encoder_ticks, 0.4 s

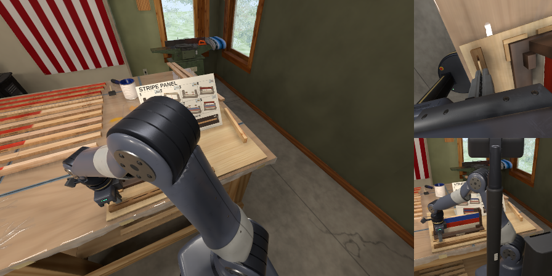R joints -46 33 86 0 61 -45, 377 325 65, 0 0 -100, 100 1 0, 3. Torso joints 499. Base. Camera 16 123 628, 66 -28 -70, -39 -92 0
1527,2421,3025,2045,2744,1538,3,499,0,0,2048

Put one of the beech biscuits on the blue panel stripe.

1600,2391,2912,2046,2888,1465,0,499,0,0,2048
